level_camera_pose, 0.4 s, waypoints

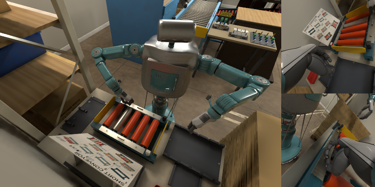R -94 869 636, 0 100 -1, 88 -1 -47, 0, tips 11 36 107, 26 55 108, 7 44 72. L 304 694 340, -1 100 0, 89 1 45, 20, tips 15 -29 125, 21 -64 125, 4 -64 125. Base. Camera 941, 1 76 65, 100 -1 0
R477717409500600499588499453000t500500500i500500500m500500500 L576673335499600500589501545020t500500500i500500500m500500500 B500500500

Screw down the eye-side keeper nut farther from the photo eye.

Rt508503498i494498498 L576673335499600500589501545021 B500501500
